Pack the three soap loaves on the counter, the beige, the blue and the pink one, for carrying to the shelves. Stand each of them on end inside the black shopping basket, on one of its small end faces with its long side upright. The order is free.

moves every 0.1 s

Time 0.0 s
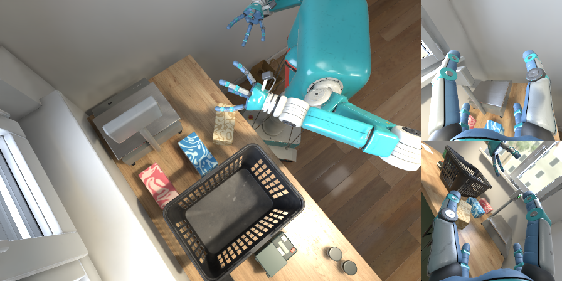C573 R534698425461508408408499539126t500427623i572500623m500572623r428500623e569752514 L511664345410507544538460583126t500573623i573500623m500427623r427500623e624649291

R501499500 L501499500
R501496500 L501496500
R501489500e500488504 L501489500e500492499
R501481500e500478506 L501480500e500482499
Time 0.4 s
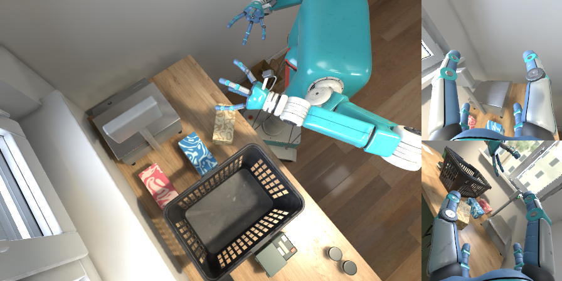C573 R534695425461508408408499539126t500427623i572500623m500572623r428500623e569750514 L512661345410507544538460583126t500573623i573500623m500427623r427500623e624648291

R501475500e499473506 L501474500e500477500
R500473500e497473504 L501474500e500477501
R500475500e499475503 L500476500e500478501
R500479500e501477503 L500478500e499478500
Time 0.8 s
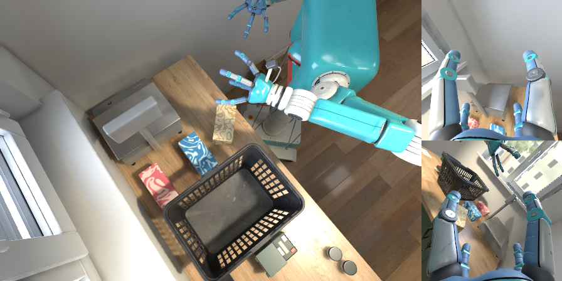C573 R534684425461508408408499539126t500427623i572500623m500572623r428500623e568738516 L512651345410507544538460583126t500573623i573500623m500427623r427500623e625638292

R500481500e503479504 L500480500e499478500
R500485500e506482504 L501485500e498479499
Re505491503 Le498488499
hold
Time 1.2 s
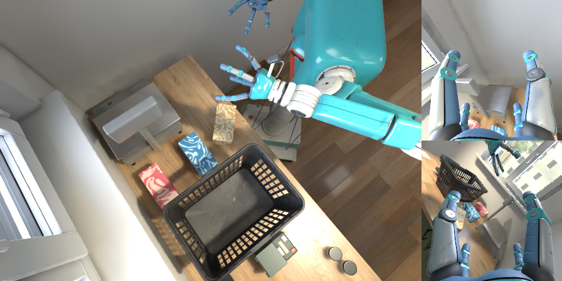C573 R534680425461508408408499539126t500427623i572500623m500572623r428500623e570731518 L512646345410507544538460583126t500573623i573500623m500427623r427500623e624630291

hold
hold
hold
hold
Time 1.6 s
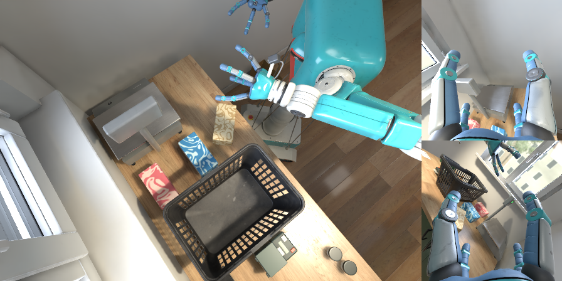C573 R534680425461508408408499539126t500427623i572500623m500572623r428500623e569731518 L512646345410507544538460583126t500573623i573500623m500427623r427500623e624631291

Li504500498r496500498
Li512500494r488500494
Li515500492r485500492
Li514500492r486500492
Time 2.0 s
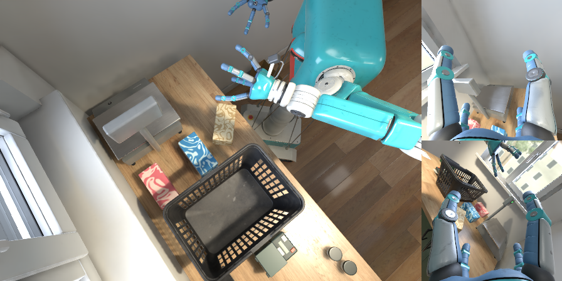C573 R534680425461508408408499539126t500427623i572500623m500572623r428500623e569731518 L512646345410507544538460583126t500573623i585500617m500427623r415500617e624631291

Li511500492r489500492
L500499500i509500493r491500493
Li507500494r493500494
hold
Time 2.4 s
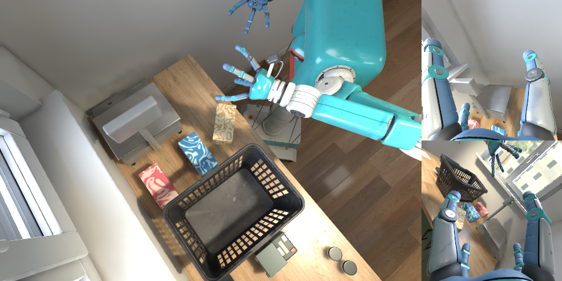C573 R534680425461508408408499539126t500427623i572500623m500572623r428500623e569731518 L511646345410507544538460583126t500573623i595500610m500427623r405500610e624631291

L499498498t500495500m500505500
L493499490500501501500
L484500481500503501500t500495500m500505500
L473502469499504499500t500496500m500504500
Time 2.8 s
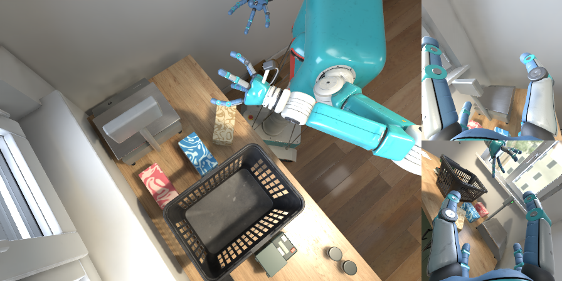C573 R534680425461508408408499539126t500427623i572500623m500572623r428500623e569731518 L507646339412506546540460582121t500567623i596500608m500433623r404500608e620635286

R500499499 L465505463499504497500t500496500m500504500
L461510463499503494500m500503500
L462515466498502490500t500501500
L464520470498499486500t500490502i497500502m500517502r503500502
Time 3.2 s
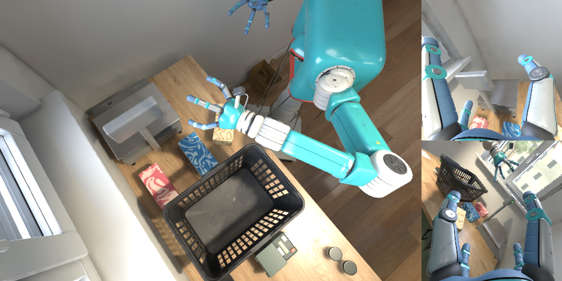C573 R534680425461508408408499539126t500427623i572500623m500572623r428500623e569731518 L492651326415515550540458581114t500564623i596500608m500437624r404500608e605650275

L467524475498497484500t500499500i500500501m500501500r500500501
L473526481499495482500t500490501i498500502m500515501r502500502
L478526488499494482500t500504498i502500499m500493498r498500499
L483527493499492483500t500504499
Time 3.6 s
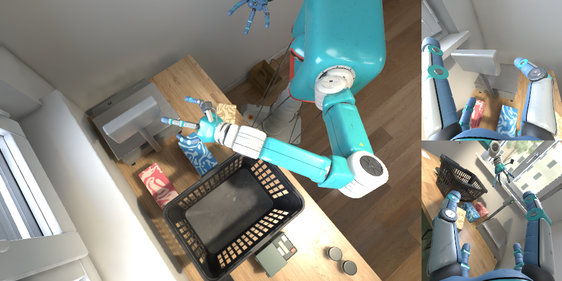C573 R534680425461508408408499539126t500427623i572500623m500572623r428500623e569731518 L478664317419540543521451585101t500559624i596500609m500444624r404500609e592651274

L487527497498491484500
L491527501498490484500
L494527505499489485500m500498500
L497527508499488485500
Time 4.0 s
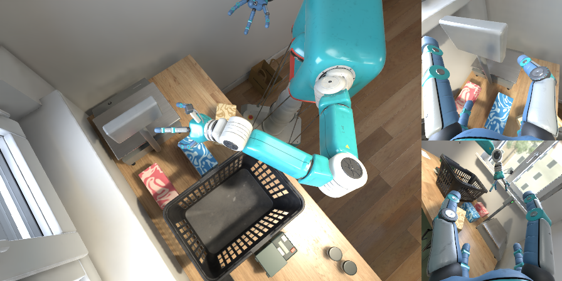C573 R534680425461508408408499539126t500427623i572500623m500572623r428500623e569731518 L475677317425559530496451587112t500563623i597500608m500438623r403500608e582655275

L500528511499487486500
L504528514498486488500
L507529517498486489500
L510528520498485489500
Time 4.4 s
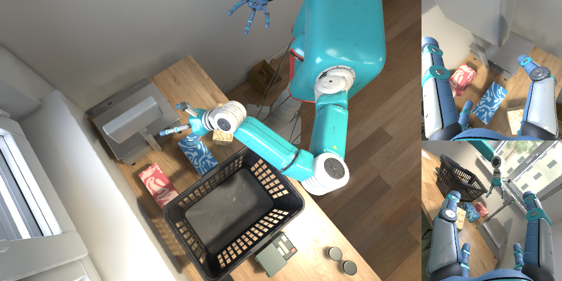C573 R534680425461508408408499539126t500427623i572500623m500572623r428500623e569731518 L476690323433573514470456585113t500563623i597500608m500437623r403500608e573659276

L513528522498484490500e475516506
L515528524497483492500e473517508
L517529524497483492500e471515511
L518527526497483493500e469514514
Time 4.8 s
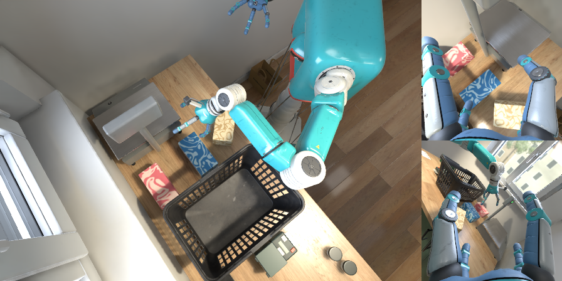C573 R534680425461508408408499539126t500427623i572500623m500572623r428500623e569731518 L483703333441581495445465576113t500563623i597500608m500437623r403500608e562665280

L519527527497483494500e467514518
L521527528497483494500e466514521
L522527528497483494500e465513526
L523527529497482493500e465516528
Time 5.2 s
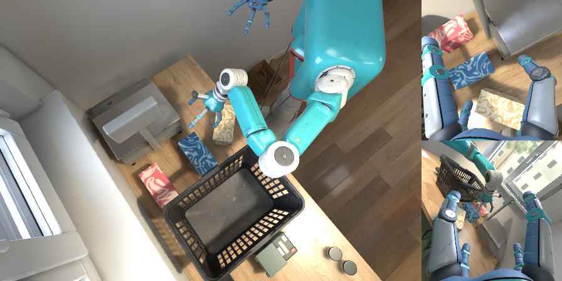C573 R534680425461508408408499539126t500427623i572500623m500572623r428500623e569731518 L492716345452585478425473561113t500563623i597500608m500437623r403500608e548671288

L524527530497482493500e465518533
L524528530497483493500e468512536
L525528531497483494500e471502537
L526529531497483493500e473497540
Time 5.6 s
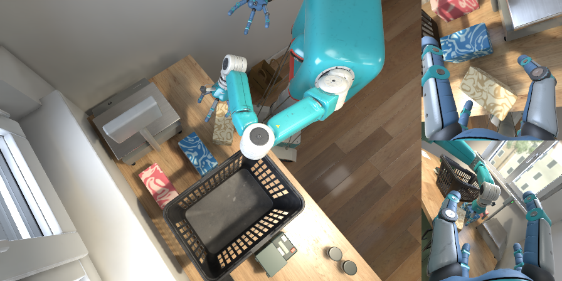C573 R534680425461508408408499539126t500427623i572500623m500572623r428500623e569731517 L502729357468588464410484540113t500563623i597500608m500437623r403500608e534676304

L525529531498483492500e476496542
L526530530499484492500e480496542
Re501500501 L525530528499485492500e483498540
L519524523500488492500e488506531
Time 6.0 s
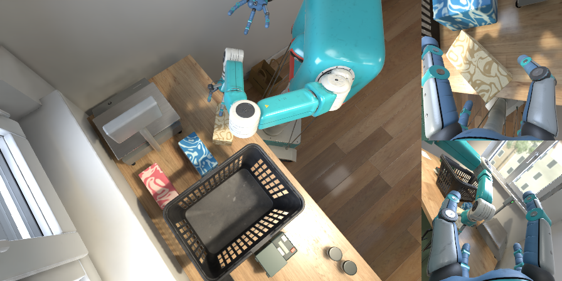C573 R533680425461508408408499539126t500427623i572500623m500572623r428500623e569731518 L513742370488589457402496519113t500563623i597500608m500437623r403500608e525675322

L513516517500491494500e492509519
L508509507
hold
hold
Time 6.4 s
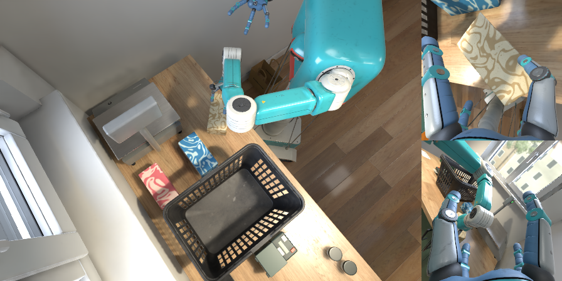C573 R533680425461508408408499539126t500427623i572500623m500572623r428500623e569731518 L516745373494590456401500513113t500563623i597500608m500437623r403500608e523677327

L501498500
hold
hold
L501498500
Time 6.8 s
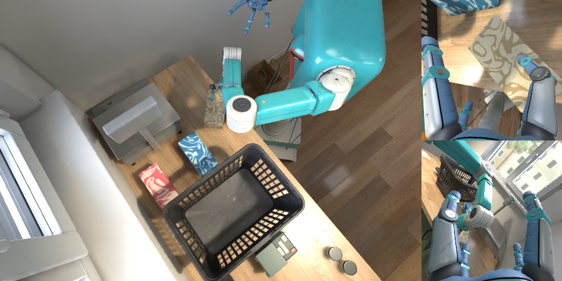C573 R534680425461508408408499539126t500427623i572500623m500572623r428500623e569731518 L516745373494590456401500514113t500563623i597500608m500437623r403500608e523677327

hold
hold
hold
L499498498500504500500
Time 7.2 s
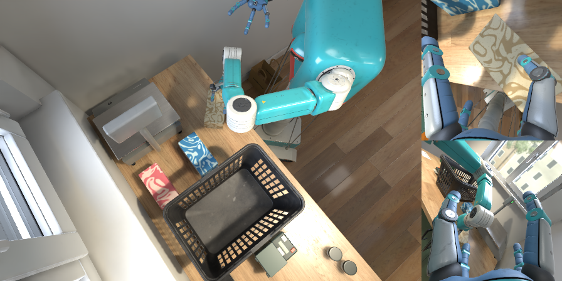C573 R534680425461508408408499539126t500427623i572500623m500572623r428500623e569731518 L516745373494590456401500514113t500563623i597500608m500437623r403500608e523677327

L497498497500508500500
L495499497500512500500
L494499496500515500500
L494499496500518500500
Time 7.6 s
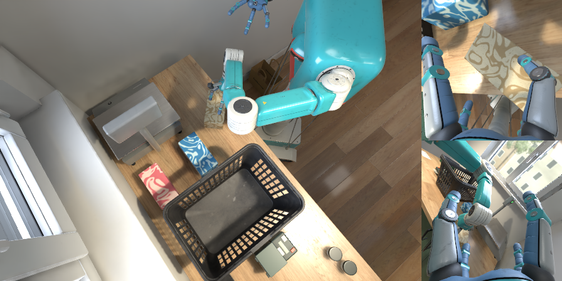C573 R534680425461508408408499539126t500427623i572500623m500572623r428500623e569731518 L513745371485590458406500533113t500563623i597500608m500437623r403500608e524676325

L494498496500519500500
L495498496500518500500
L496499496500518501500
L496499496500518501500
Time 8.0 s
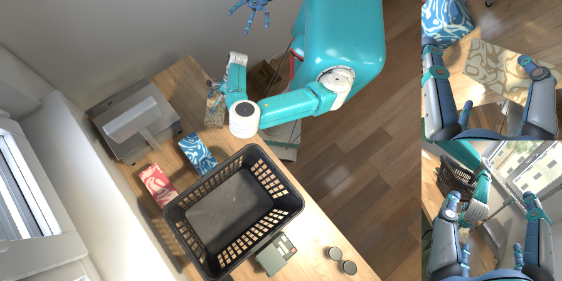C573 R534680425461508408408499539126t500427623i572500623m500572623r428500623e569731518 L510745370474589463418500558113t500563623i597500608m500437623r403500608e525674322

L496499496500518501500
L496499496500518500500
L496499496499518500500
L497499496499519501500
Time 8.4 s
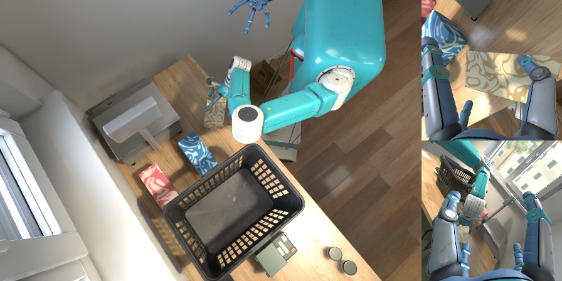C573 R534680425461508408408499539126t500427623i572500623m500572623r428500623e569731518 L508745369466589470434500575113t500563623i597500608m500437623r403500608e527673317

L497498496500518501500
L497499495500518501500
L497499495500518501500
L497499496500518500500e508493487
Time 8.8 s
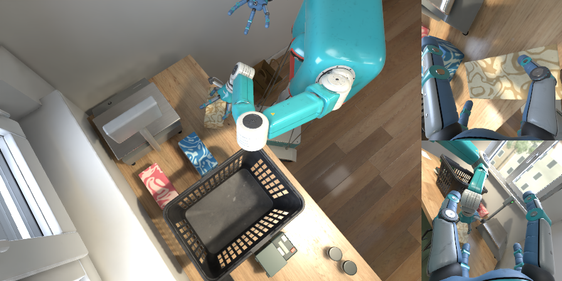C573 R534680425461508408408499539126t500427623i572500623m500572623r428500623e569731518 L506745367458588480457500590113t500563623i597500608m500437623r403500608e530671311

L497498496500518500500
L497498495500518501500
L498499495500518501500
L498499495500519501500
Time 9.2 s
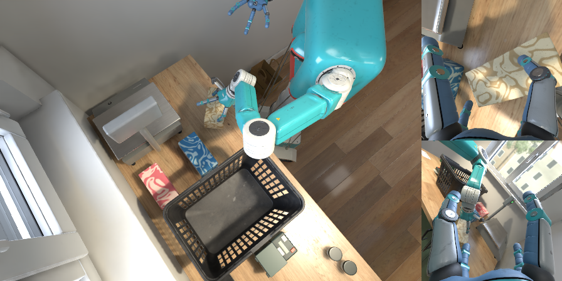C573 R534680425461508408408499539126t500427623i572500623m500572623r428500623e570731518 L504745365453588493487500599113t500563623i597500608m500437623r403500608e534669304

L498498495500519500500
L498498495500518500500
L498498495501518500500
L498499495501518500500
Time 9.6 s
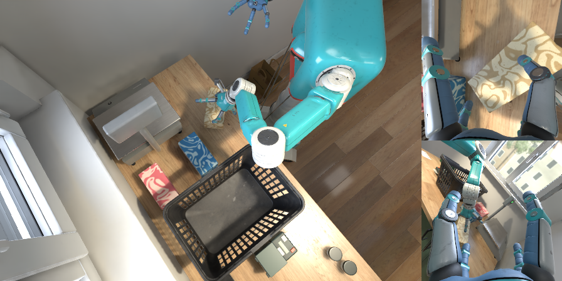C573 R534680425461508408408499539126t500427623i572500623m500572623r428500623e570730518 L503745364453588507514500599113t500563623i597500608m500437623r403500608e540667297

L498498494500518500500
L498498494500518500500
L498498495500518500500
L498498495500518500500e511491492
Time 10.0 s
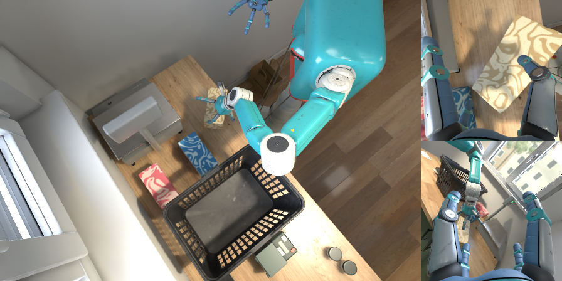C573 R534680425461508408408499539126t500427623i572500623m500572623r428500623e570730518 L502745362456588519540500592113t500563623i597500608m500437623r403500608e546665291

L499498494500518499500
L499498494500519499500
L499498494499519499500
L499498494499518500500
